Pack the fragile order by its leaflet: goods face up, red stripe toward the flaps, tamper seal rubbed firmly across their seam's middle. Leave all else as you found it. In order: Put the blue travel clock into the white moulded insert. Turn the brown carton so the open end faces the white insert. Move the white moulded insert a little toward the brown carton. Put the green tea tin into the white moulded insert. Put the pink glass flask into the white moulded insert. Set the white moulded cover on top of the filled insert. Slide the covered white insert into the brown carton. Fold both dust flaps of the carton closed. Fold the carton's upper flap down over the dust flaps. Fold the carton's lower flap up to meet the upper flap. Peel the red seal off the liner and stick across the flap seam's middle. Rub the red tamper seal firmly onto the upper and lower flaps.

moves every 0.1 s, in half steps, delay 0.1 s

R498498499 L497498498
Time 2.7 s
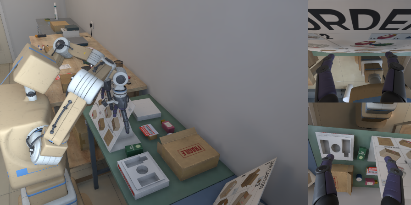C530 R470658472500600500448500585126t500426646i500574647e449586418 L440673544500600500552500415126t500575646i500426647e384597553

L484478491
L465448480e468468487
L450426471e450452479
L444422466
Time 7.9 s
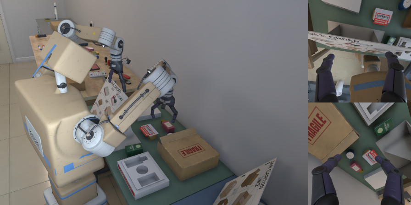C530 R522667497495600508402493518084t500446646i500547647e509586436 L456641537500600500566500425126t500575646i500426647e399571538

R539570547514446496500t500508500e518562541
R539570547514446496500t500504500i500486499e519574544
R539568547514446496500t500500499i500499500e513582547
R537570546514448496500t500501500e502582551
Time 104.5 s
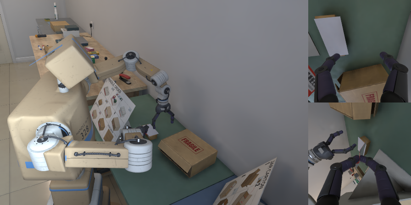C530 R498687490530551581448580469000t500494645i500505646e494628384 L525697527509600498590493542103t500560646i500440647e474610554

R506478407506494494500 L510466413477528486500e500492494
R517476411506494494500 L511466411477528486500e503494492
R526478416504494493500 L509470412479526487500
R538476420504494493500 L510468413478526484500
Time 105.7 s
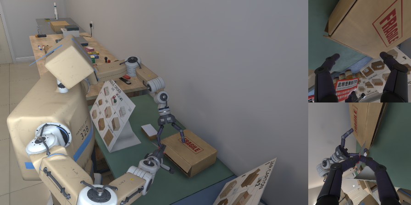C530 R519674442527539588463589472000t500494645i500505646e472625335 L534691476530582451594465497104t500560646i500440647e477617552

L486536510498498463500e494542532
Re504496506 L495526509499498477500e494528517
L502516511498498487500e496518511
R497496501501500498500 L511504512499500496500e500508506
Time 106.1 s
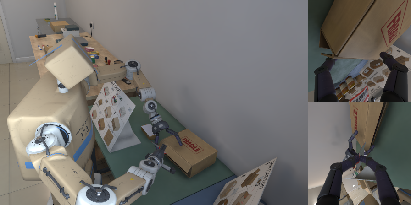C530 R519674442527539588463589472000t500494645i500505646e472625335 L532699477549571450581442498104t500560646i500440647e475625559

R497498501 L516502516501498503500
L515496518503482509500
L511494518508462513500
L504492518511450516500
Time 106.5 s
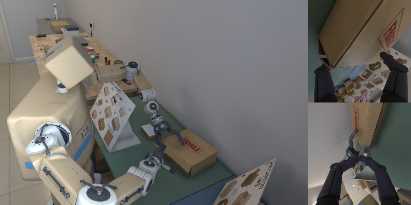C530 R520674442527538588464589473000t500494645i500505646e472625335 L536700480551572452582443501104t500560646i500440647e475626558

L502490520511444516500
L499492521509444516500
R497498501 L497492520510444514500
L494494519511448512500
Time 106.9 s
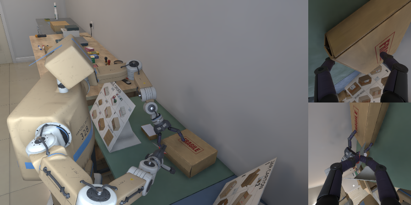C530 R519674442527538588464589473000t500494645i500505646e472625335 L537699484555580477583451528105t500560646i500439647e479621548

L495494515509458511500
L496502513504478514500
L494510513497500516500e498498506
L491514514492514516500
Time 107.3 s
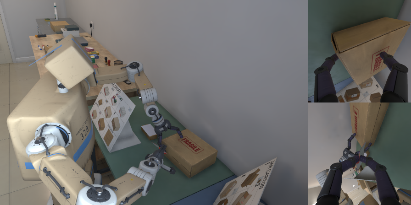C530 R519674442527538588464589473000t500494645i500505646e472625335 L536699488552586496576457548105t500560646i500439647e481619537

L490512516493522515500
L489516520494528513500
L490518522496532511500
L494518517497522509500t500494502
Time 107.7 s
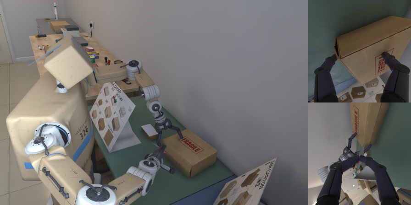C530 R519674442527538588464589473000t500494645i500505646e472625336 L535700490544589486585465539109t500565645i500439647e479619544

hold
Lt500491503
Lt500491503i500501500
Lt500493502
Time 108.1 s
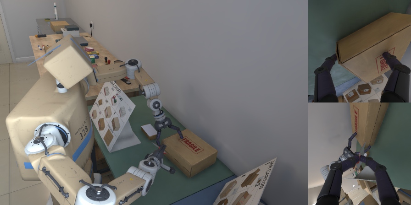C530 R519674442527538588464589473000t500494645i500505646e473625336 L534700491542589481588465531111t500566644i500439647e478619548

Lt500494502
R499498504
R500498506
hold
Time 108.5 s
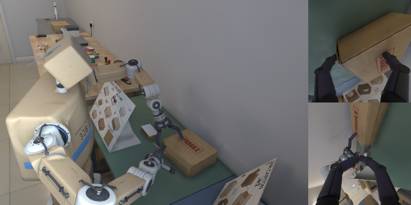C530 R519674442527538588464589473000t500494645i500505646e473625336 L534700491542589481588464531110t500567645i500440647e478619548

hold
hold
R508496515
R519496530
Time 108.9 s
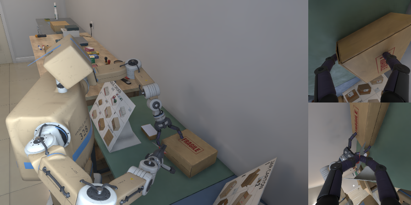C530 R520674442527538588464589473000t500494645i500505646e473625336 L534700491542589481588464531110t500567645i500440647e478619548

R535498548
R546498558
R550498563
R548496563
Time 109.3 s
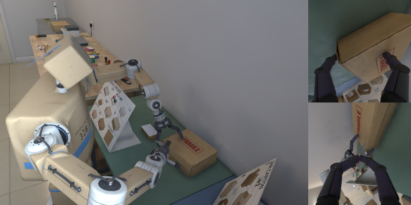C530 R526674450527538588464589472000t500494645i500505646e480625344 L534700491542589481588464531110t500567645i500440647e478619548

R550496563e538498568
R549498561
R541508548
R530522529
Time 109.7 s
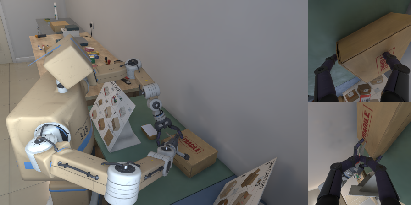C530 R537674463527538588464589472000t500494645i500505646e488625358 L534700491542589481588464531110t500567645i500440647e478619548

R519532506
R512540489
R506540475
R499540470
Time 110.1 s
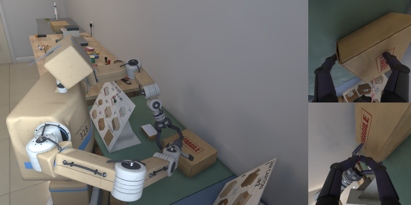C530 R541680465527538588464589472000t500494645i500505646e490630363 L534700491542589481588464531110t500567645i500440647e478619548

R490538467
R483536469
R475534473
R473534480
